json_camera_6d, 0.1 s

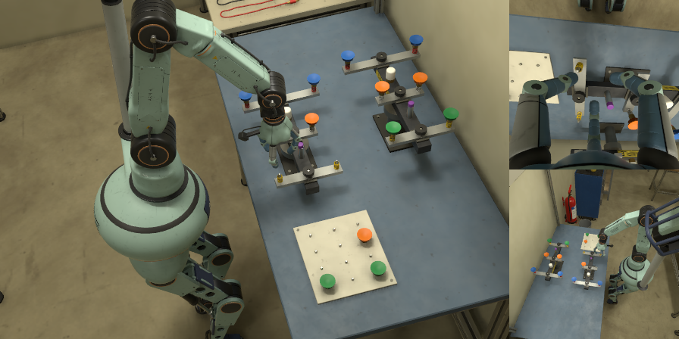R 65 -44 1846, 9 61 79, 21 -79 58, 55, tips 0 -36 147, 31 17 147, -31 18 147. Base. Camera 1597, -9 -62 -78
{"arm": {"position": [0.065, -0.044, 1.846], "rotation": [-0.974, -0.110, 0.199, 0.208, -0.787, 0.581], "gripper": 0.055, "thumb": [0.000, -0.036, 0.147], "index": [0.031, 0.017, 0.147], "middle": [-0.031, 0.018, 0.147]}, "base": [0.000, 0.000, 0.000]}

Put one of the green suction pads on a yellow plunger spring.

{"arm": {"position": [0.087, 0.005, 1.804], "rotation": [-0.925, -0.232, 0.301, 0.367, -0.747, 0.554], "gripper": 0.055, "thumb": [0.000, -0.035, 0.147], "index": [0.031, 0.018, 0.147], "middle": [-0.031, 0.018, 0.147]}, "base": [0.000, 0.000, 0.000]}
